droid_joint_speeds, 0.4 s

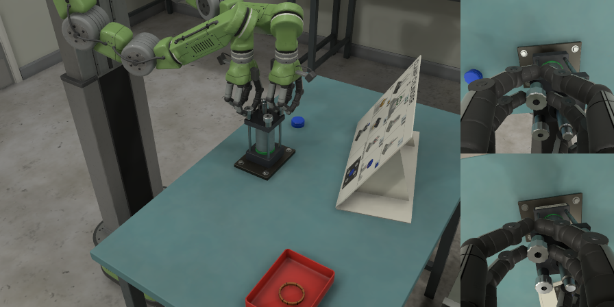R joints -21 10 43 65 104 165 43, 522 -27 189, -1 -1 -100, 12 99 -1, 0, tips 19 -9 143, 18 4 141, -18 19 146, -18 -18 146. L joints -17 31 43 29 134 129 -126, 622 32 189, 0 0 -100, -12 -99 0, 0, tips 18 9 144, 18 -4 142, -18 -19 147, -18 18 146. Torso joints 841. Base. Camera 1224 -984 935, -49 62 -61, 81 59 -5

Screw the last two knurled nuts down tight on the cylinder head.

[0.07, -0.18, 0.39, -0.31, 0.37, -0.39, -1.53, 0.73, 0.000, -0.028, 0.006, 0.000, 0.037, 0.007, 0.000, 0.040, 0.007, 0.000, -0.038, 0.008, 0.04, -0.03, -0.16, 0.31, -0.16, 0.23, 1.63, 0.73, 0.000, 0.035, 0.006, 0.000, -0.042, 0.006, 0.000, -0.044, 0.008, 0.000, 0.047, 0.009, 0.000, 0.000, 0.000, 0.000]
